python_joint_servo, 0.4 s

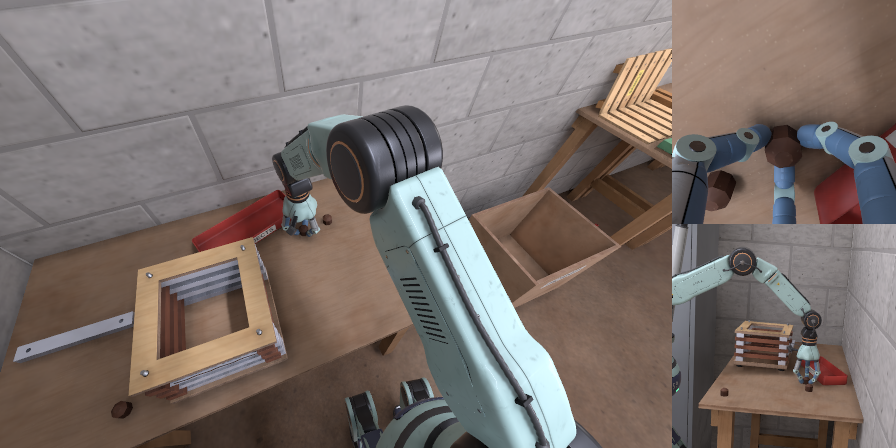R joints -18 45 80 -4 47 -19, 542 184 17, 1 0 -100, 77 63 1, 25, tips 0 -21 146, 18 11 146, -17 10 146. Torso joints 242. Base. Head -13 53. Camera 47 194 681, 59 -13 -80, -22 -98 0
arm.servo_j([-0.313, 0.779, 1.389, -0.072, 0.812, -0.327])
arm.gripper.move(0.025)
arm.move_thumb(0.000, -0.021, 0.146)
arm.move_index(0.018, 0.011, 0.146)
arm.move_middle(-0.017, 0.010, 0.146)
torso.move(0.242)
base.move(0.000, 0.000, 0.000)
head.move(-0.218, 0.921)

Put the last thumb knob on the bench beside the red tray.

arm.servo_j([-0.314, 0.774, 1.389, -0.072, 0.817, -0.326])
arm.gripper.move(0.051)
arm.move_thumb(0.000, -0.039, 0.146)
arm.move_index(0.033, 0.020, 0.146)
arm.move_middle(-0.034, 0.020, 0.146)
